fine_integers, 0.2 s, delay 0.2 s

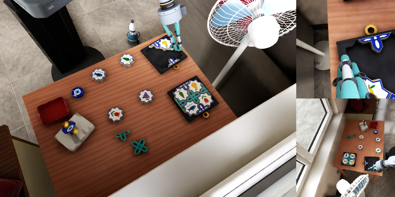R 662 290 34, 55 -10 -83, 25 -93 28, 12. Base. Camera 944 -285 836, -24 31 -92, 75 66 2
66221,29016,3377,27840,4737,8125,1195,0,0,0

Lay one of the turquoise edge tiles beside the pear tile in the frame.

66215,29017,3385,27842,4731,8120,3715,-17,8,1
